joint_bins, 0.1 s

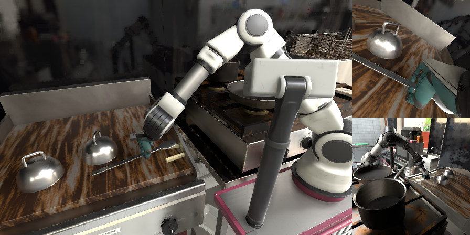R joints -36 41 42 106 -84 56 124, 599 437 17, 0 7 -100, 100 8 0, 5, tips 18 32 106, 19 61 108, 7 45 63, -10 42 56. Camera -6 533 497, 83 -32 -46, -36 -93 -1

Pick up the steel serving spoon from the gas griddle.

133 127 128 130 123 120 122 0 128 128 128 128 128 128 128 128 128 128 128 128
